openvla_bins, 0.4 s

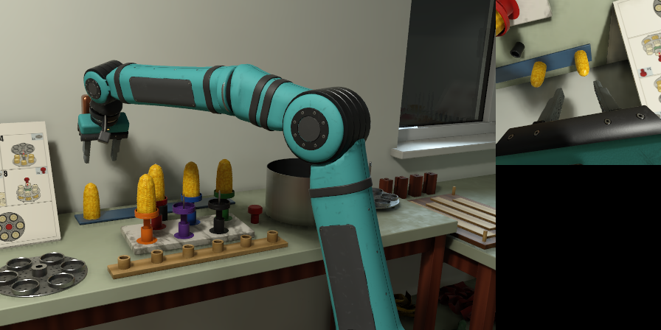R -368 -22 1349, -25 73 64, -89 9 -45, 56. Camera 505, 3 -97 -24

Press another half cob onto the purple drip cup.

107 159 158 128 128 128 131
